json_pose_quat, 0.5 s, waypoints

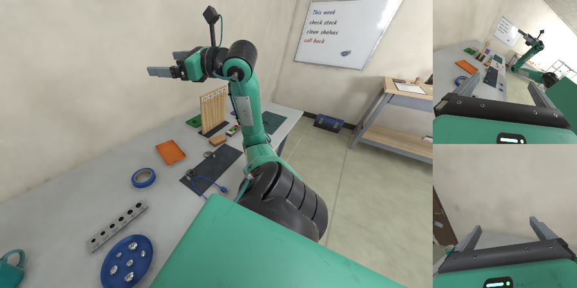R 449 -418 552, 99 14 -7, 15 -98 14, 110. L 594 35 418, -24 -96 -11, -90 18 39, 110. Base. Head -61 39. Camera 97 -74 644, 38 -68 -63, -87 -49 0
{"right": {"position": [0.449, -0.418, 0.552], "rotation": [0.001, 0.725, 0.104, 0.681], "gripper": 0.110}, "left": {"position": [0.594, 0.035, 0.418], "rotation": [0.599, 0.565, -0.483, 0.298], "gripper": 0.110}, "base": [0.000, 0.000, 0.000], "head": [-1.060, 0.678]}

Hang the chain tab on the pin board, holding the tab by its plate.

{"right": {"position": [0.449, -0.419, 0.552], "rotation": [0.001, 0.724, 0.104, 0.682]}, "left": {"position": [0.593, 0.034, 0.419], "rotation": [0.598, 0.565, -0.484, 0.298]}, "base": [-0.019, -0.132, -0.013]}
